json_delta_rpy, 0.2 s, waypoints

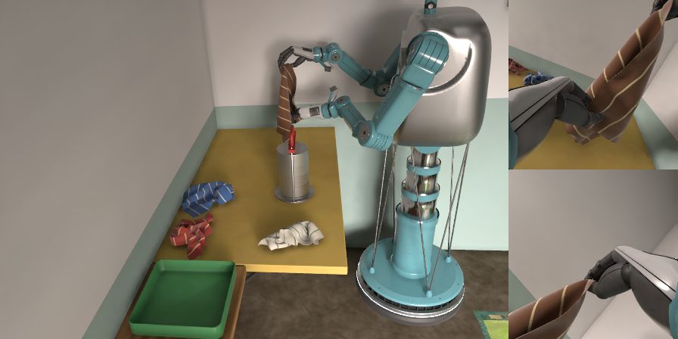R 586 -94 378, 78 22 -59, 52 31 80, 0, tips 15 43 123, 22 52 125, 5 53 124. L 523 -65 180, 66 -60 -45, -71 -70 -11, 0, tips 14 -39 125, 20 -51 126, 4 -48 126. Base. Camera 118 1585 865, 31 -82 -48, -95 -31 -8

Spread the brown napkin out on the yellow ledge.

{"right": {"position": {"x": -11.1, "y": -8.2, "z": -3.6}, "rotation": {"roll": 0.3, "pitch": 1.2, "yaw": -1.0}, "thumb": {"thumb_x": 2.3, "thumb_y": 10.6, "thumb_z": -4.0}, "index": {"index_x": -1.3, "index_y": -8.6, "index_z": -3.7}, "middle": {"middle_x": -0.7, "middle_y": -2.1, "middle_z": -1.4}}, "left": {"position": {"x": -17.0, "y": 23.0, "z": 16.7}, "rotation": {"roll": 7.7, "pitch": -1.1, "yaw": -1.6}, "thumb": {"thumb_x": 3.1, "thumb_y": -19.6, "thumb_z": -7.4}, "index": {"index_x": -0.3, "index_y": 13.3, "index_z": -5.6}, "middle": {"middle_x": 1.0, "middle_y": 7.0, "middle_z": -3.0}}, "base": {"forward": 0.1, "left": 0.1, "turn_left": 0.0}}
